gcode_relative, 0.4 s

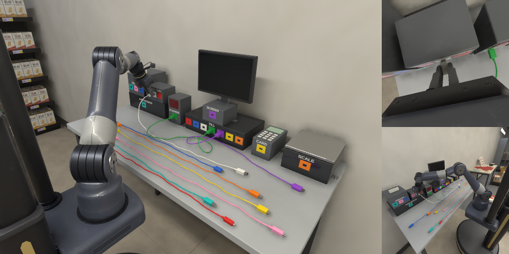R 602 400 144, 45 0 -89, 0 -100 0, 15. Base. Camera -187 -618 551, 67 60 -44, 67 -74 0

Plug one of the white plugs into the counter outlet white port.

G91 G1 X9.3 Y0.4 Z0.9 A-0.1 B0.0 C0.0 S0.0
M100 (base) -0.4 -0.1 0.0
